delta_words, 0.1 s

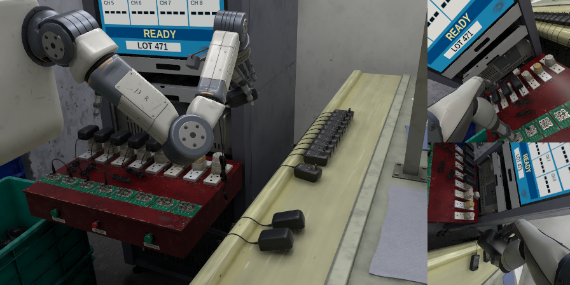R 63 312 999, 42 90 14, -33 0 94, 34, tips 17 24 124, 20 73 126, 4 72 125, -13 68 122, -28 67 110. L -311 371 1139, 0 100 0, -43 0 -90, 96, tips 15 12 123, 21 -106 124, 4 -106 125, -13 -107 122, -28 -104 102. Camera 1287, -2 40 92, 100 5 0

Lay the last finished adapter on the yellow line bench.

R right 31 down 34 near 25 cw 8 tipright 1 close 15t500540483i500474492m501487496r501495498l500500500 L right 0
